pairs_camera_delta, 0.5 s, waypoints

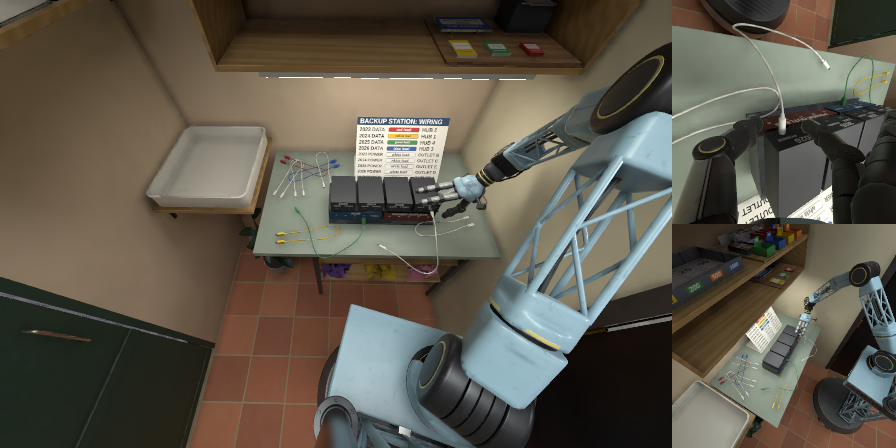R 417 -57 943, -51 53 68, -86 -32 -40, 54, tips 0 -42 182, 30 125 157, 0 35 183, -30 125 157. Base. Camera 896, 0 -55 -83

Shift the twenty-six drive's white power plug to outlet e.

position x=-17 y=+2 z=-20 rotation rx=+6.7 ry=+12.0 rz=+1.3 grip=-30 thumb thumb_x=+0 thumb_y=+17 thumb_z=-6 index index_x=+0 index_y=+0 index_z=+0 middle middle_x=+0 middle_y=-13 middle_z=-5 ring ring_x=+0 ring_y=+0 ring_z=+0 | base forward=+0 left=+0 turn_left=+0.0
